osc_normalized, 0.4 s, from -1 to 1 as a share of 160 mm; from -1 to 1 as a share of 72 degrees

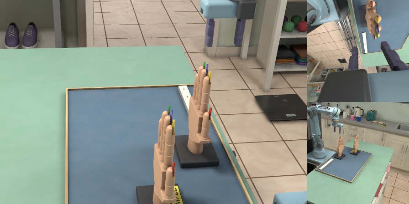R 350 -103 301, 0 0 -100, 100 2 0, 50. Camera 676 782 688, -15 -85 -51, -99 15 5

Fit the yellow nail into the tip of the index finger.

done
